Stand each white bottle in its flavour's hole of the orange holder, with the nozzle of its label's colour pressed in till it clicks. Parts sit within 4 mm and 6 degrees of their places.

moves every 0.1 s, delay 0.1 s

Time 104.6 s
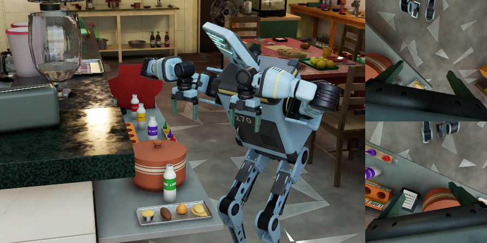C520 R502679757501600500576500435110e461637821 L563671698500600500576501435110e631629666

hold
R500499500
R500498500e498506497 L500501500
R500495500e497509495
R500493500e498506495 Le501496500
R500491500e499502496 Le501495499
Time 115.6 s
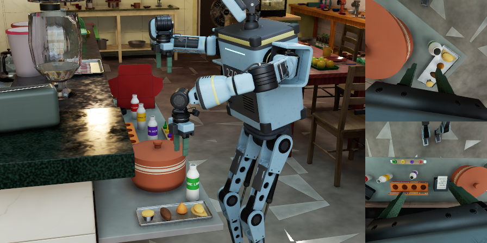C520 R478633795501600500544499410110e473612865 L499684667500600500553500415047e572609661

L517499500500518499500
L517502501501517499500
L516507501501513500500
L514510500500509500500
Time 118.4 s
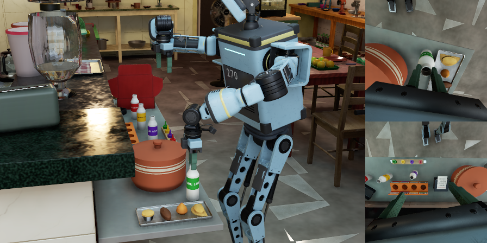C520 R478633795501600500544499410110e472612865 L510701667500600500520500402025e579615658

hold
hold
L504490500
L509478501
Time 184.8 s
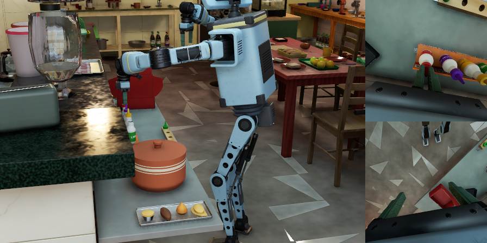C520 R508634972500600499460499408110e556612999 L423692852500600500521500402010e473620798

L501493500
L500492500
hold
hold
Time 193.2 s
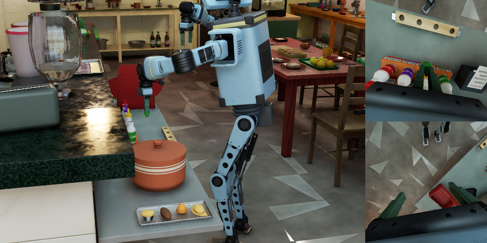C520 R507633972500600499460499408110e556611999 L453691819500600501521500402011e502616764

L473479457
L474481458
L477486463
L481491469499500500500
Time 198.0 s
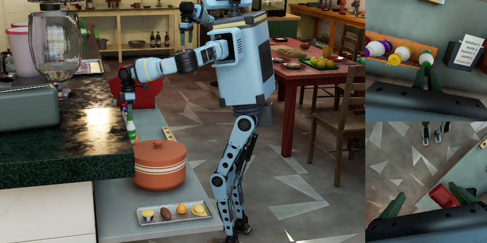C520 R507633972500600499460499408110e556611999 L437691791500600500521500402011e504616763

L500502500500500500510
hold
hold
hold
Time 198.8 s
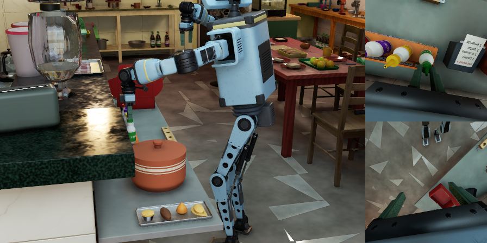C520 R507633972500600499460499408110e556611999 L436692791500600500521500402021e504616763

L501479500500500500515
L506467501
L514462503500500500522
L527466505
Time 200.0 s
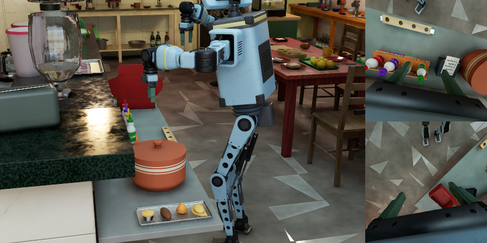C520 R507633972500600499460499408110e556611999 L463670797500600499521500402080e525613753

hold
L500500500
hold
hold
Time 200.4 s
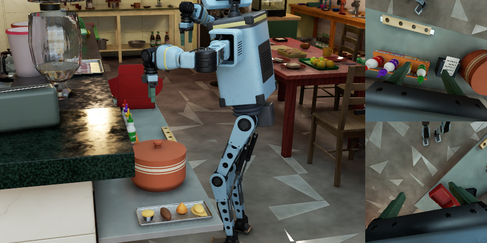C520 R507633972500600499460499408110e556611999 L463670797500600500521500402080e525613753

hold
hold
hold
hold
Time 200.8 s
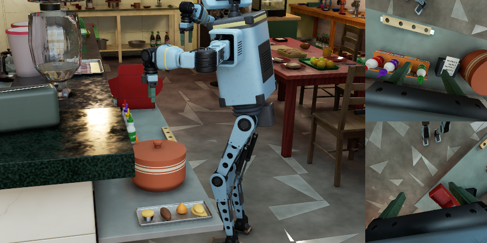C520 R507633972500600499460499408110e556611999 L463670797500600500521500402080e525613753

hold
hold
hold
hold
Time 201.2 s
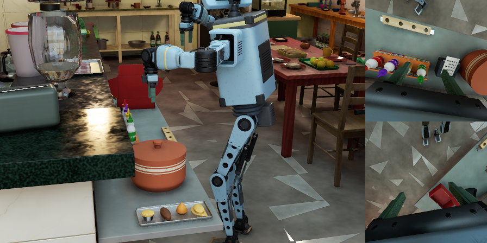C520 R507633972500600499460499408110e556611999 L463670797500600500521500402080e525613753

hold
hold
hold
hold
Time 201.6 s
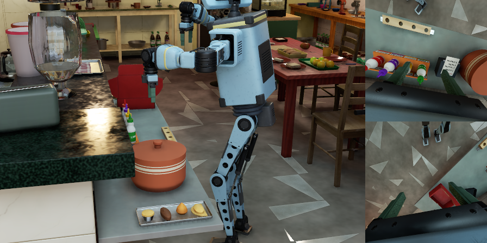C520 R507633972500600499460499408110e556611999 L463670797500600500521500402080e525613753

done
